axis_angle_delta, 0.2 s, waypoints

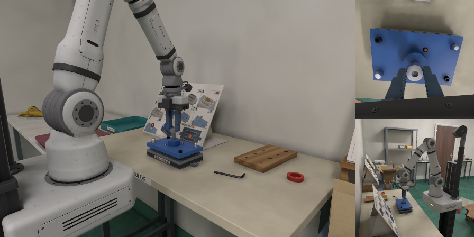R 435 22 121, 0 0 -100, 10 -100 0, 29. Camera -190 -587 344, 71 67 -21, 68 -73 -2

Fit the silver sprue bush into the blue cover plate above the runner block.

position: 0.0 0.0 -0.5; gripper: 1.9
